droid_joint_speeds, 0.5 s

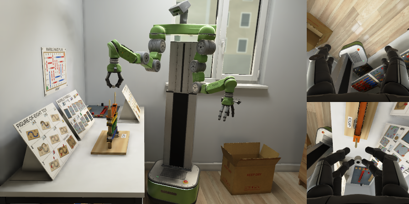R joints 15 20 79 11 58 -151 103, 558 -345 1118, -9 -6 -99, 55 -84 0, 36, tips 18 -26 147, 18 26 147, -18 17 149, -18 -16 149. L joints 51 -26 26 112 121 146 -133, 246 397 904, 0 0 -100, 91 -41 0, 126, tips 18 74 147, 18 -74 147, -18 -74 147, -18 74 147. Torso joints 809. Base. Camera 1908 349 1350, -93 -29 -22, -30 95 4

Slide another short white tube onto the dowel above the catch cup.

[0.01, -0.03, -0.03, 0.05, -0.03, 0.04, -0.04, 0.71, 0.000, 0.000, 0.000, 0.000, 0.000, 0.000, 0.000, 0.000, 0.000, 0.000, 0.000, 0.000, 0.00, 0.00, 0.00, 0.00, 0.00, 0.00, 0.00, 0.00, 0.000, 0.000, 0.000, 0.000, 0.000, 0.000, 0.000, 0.000, 0.000, 0.000, 0.000, 0.000, 0.000, 0.000, 0.000, 0.000]
